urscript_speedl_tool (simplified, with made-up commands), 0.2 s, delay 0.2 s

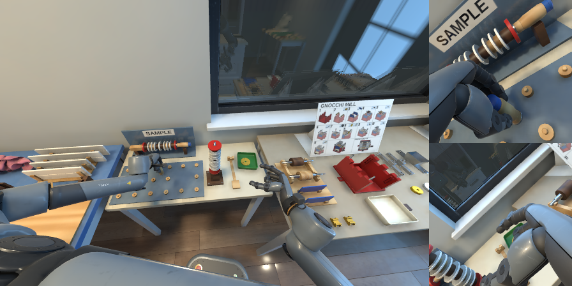R 170 487 282, -77 33 55, 61 13 78, 50, tips 16 1 123, 28 91 125, 6 44 74, -13 40 66. L -299 658 427, 1 100 1, 21 1 -98, 18, tips 17 -29 123, 25 -64 124, 6 -64 124, -13 -40 62. Head 8 47. Camera 715, 0 73 68, 100 0 0

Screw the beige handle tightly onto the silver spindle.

right: speedl(in_tool([0.000, 0.000, 0.000, 0.00, 0.00, 0.00]), a=5)
right: rq_move(122)
right: set_thumb([0.000, 0.000, 0.000])
right: set_index([0.000, 0.000, 0.000])
right: set_middle([0.000, 0.000, 0.000])
right: set_ring([0.000, 0.000, 0.000])
left: speedl(in_tool([0.027, 0.005, -0.218, 0.00, -0.02, -0.06]), a=5)
left: rq_move(245)
left: set_thumb([0.000, 0.000, 0.000])
left: set_index([0.000, 0.000, 0.000])
left: set_middle([0.000, 0.000, 0.000])
left: set_ring([0.000, -0.005, -0.012])
set_head([0.00, 0.00])
